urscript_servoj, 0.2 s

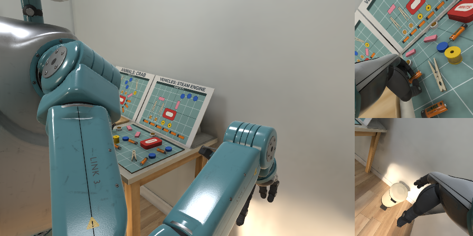R joints -28 47 43 132 57 -73 9, 351 -444 884, 0 0 -100, 100 0 0, 96, tips 15 -12 123, 21 106 124, 4 106 125. L joints -3 40 3 114 28 -63 20, 437 386 756, 0 0 -100, -100 -9 0, 2, tips 18 -33 106, 19 -58 107, 6 -44 71. Torso joints 266. Base. Camera -80 -613 1242, 67 66 -34, 71 -70 4
servoj([-0.4916, 0.8199, 0.7566, 2.3059, 1.0000, -1.2677, 0.1497]) # right
rq_move(0) # right
set_thumb([0.015, -0.012, 0.123]) # right
set_index([0.021, 0.106, 0.124]) # right
set_middle([0.004, 0.106, 0.125]) # right
servoj([-0.0552, 0.6963, 0.0586, 1.9915, 0.4863, -1.1049, 0.3554]) # left
rq_move(249) # left
set_thumb([0.018, -0.033, 0.106]) # left
set_index([0.019, -0.058, 0.107]) # left
set_middle([0.006, -0.044, 0.071]) # left
set_torso([0.266])
set_base([0.000, 0.000, 0.0000])

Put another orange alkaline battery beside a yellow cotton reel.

servoj([-0.4926, 0.8188, 0.7579, 2.3060, 1.0006, -1.2673, 0.1484]) # right
servoj([-0.0840, 0.7147, 0.0896, 2.0970, 0.4976, -1.1773, 0.3880]) # left
rq_move(255) # left
set_thumb([0.019, -0.039, 0.104]) # left
set_index([0.019, -0.053, 0.105]) # left
set_middle([0.006, -0.044, 0.068]) # left
set_base([0.000, 0.000, 0.0001])
